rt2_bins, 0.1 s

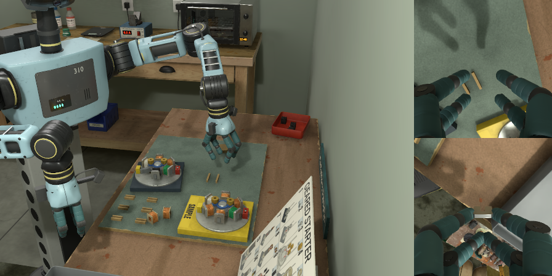R 522 -274 121, 1 0 -100, 94 -33 1, 18, tips 19 -17 130, 19 17 130, -19 6 130, -19 -3 131. L 533 244 90, 9 5 -99, 99 12 10, 32, tips 19 24 131, 19 -24 131, -19 -24 131, -19 24 131. Base. Camera 1252 -618 733, -60 66 -46, 74 67 -1

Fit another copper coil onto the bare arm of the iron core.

0 128 128 128 128 128 128 248 128 128 128 128 128 128 128 128 128 128 128 128 128 105 128 127 130 125 181 128 128 128 128 128 128 128 128 128 128 128 128 128 128 128
